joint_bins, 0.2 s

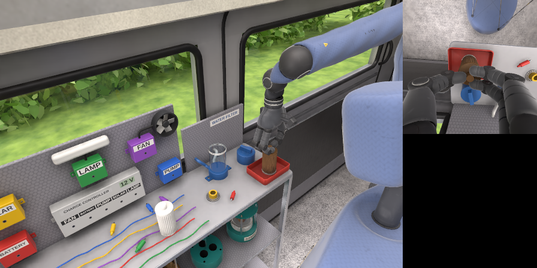R joints 154 42 -119 137 -70 44 89, 473 -198 108, -1 0 -100, -1 100 0, 4, tips 0 -18 159, 15 8 160, -15 9 161. Torso joints 356. Camera -15 420 676, 70 -47 -54, -59 -80 -7

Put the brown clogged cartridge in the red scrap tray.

127 128 128 129 128 126 128 0 128 128 128 128 129 128 128 129 128 128
